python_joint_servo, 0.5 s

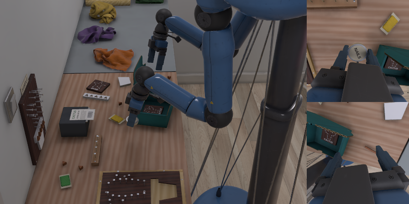R joints -5 14 96 17 -106 -45, 521 -115 158, 4 29 -96, 82 -55 -14, 94. L joints -1 -14 119 -5 -91 23, 399 228 105, 24 9 -97, 38 -92 1, 50. Torso joints 793. Base. Camera -461 1323 1173, 46 -67 -58, -83 -56 -1
right.servo_j([-0.083, 0.249, 1.682, 0.302, -1.858, -0.783])
right.gripper.move(0.094)
left.servo_j([-0.023, -0.241, 2.069, -0.091, -1.586, 0.407])
left.gripper.move(0.050)
torso.move(0.793)
base.move(0.000, 0.000, 0.000)

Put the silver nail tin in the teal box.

right.servo_j([-0.081, 0.250, 1.680, 0.302, -1.857, -0.784])
left.servo_j([-0.430, -0.167, 2.089, -0.172, -1.734, 0.786])
left.gripper.move(0.046)
